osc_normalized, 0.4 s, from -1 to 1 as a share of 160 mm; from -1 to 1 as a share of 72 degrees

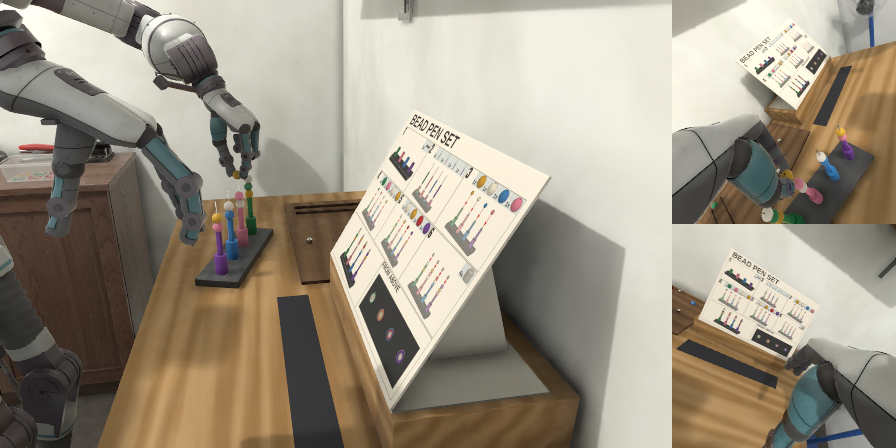R 489 -349 289, 0 0 -100, 100 0 0, 119, tips 21 -14 152, 30 130 154, 6 130 155. L 495 208 194, 0 1 -100, -90 45 0, 5, tips 21 -39 153, 24 -73 155, 9 -55 81. Base. Camera 720 -845 482, -1 93 -37, 100 1 -1

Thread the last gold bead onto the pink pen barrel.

[0.000, 0.000, 0.000, 0.000, 0.000, 0.000, -1.00, 0.000, 0.000, 0.000, 0.000, 0.000, 0.000, 0.000, 0.000, 0.000, -0.005, -0.002, -0.058, -0.007, -0.002, -0.007, 1.00, 0.010, -0.007, -0.002, 0.000, 0.000, 0.000, 0.000, 0.000, 0.000, 0.000, 0.000, 0.000]
